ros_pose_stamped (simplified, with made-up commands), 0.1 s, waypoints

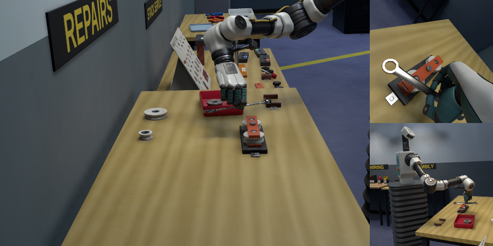R 396 -406 74, 0 0 -100, 42 91 0, 3, tips 18 33 107, 19 58 108, 7 44 68, -10 41 61, -21 40 55. Base. Camera 1422 557 534, -61 -72 -33, -75 66 -4
pose: {position: {x: 0.3964, y: -0.4059, z: 0.0744}, orientation: {x: 0.216, y: 0.976, z: -0.002, w: 0.001}}
gripper: {position: 0.0028}
thumb: {thumb_x: 0.0178, thumb_y: 0.0333, thumb_z: 0.1065}
index: {index_x: 0.0185, index_y: 0.0584, index_z: 0.1076}
middle: {middle_x: 0.0067, middle_y: 0.0438, middle_z: 0.0683}
ring: {ring_x: -0.0100, ring_y: 0.0412, ring_z: 0.0610}
little: {little_x: -0.0212, little_y: 0.0397, little_z: 0.0555}
base: {forward: 0.0000, left: 0.0000, turn_left: 0.000}

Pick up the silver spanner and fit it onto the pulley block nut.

pose: {position: {x: 0.3668, y: -0.3896, z: 0.0741}, orientation: {x: 0.131, y: 0.991, z: -0.001, w: 0.000}}
gripper: {position: 0.0000}
thumb: {thumb_x: 0.0180, thumb_y: 0.0357, thumb_z: 0.1048}
index: {index_x: 0.0190, index_y: 0.0553, index_z: 0.1062}
middle: {middle_x: 0.0067, middle_y: 0.0440, middle_z: 0.0683}
ring: {ring_x: -0.0099, ring_y: 0.0415, ring_z: 0.0606}
little: {little_x: -0.0207, little_y: 0.0397, little_z: 0.0556}
base: {forward: -0.0002, left: 0.0000, turn_left: 0.000}
